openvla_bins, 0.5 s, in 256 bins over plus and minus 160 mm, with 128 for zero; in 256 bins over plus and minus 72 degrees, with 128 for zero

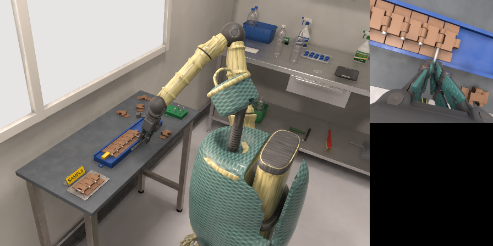R -206 78 1761, -35 70 63, 48 -44 76, 8. Base. Camera 1100, 9 -83 -55

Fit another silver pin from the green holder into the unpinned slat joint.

118 124 132 129 128 128 41 128 128 128
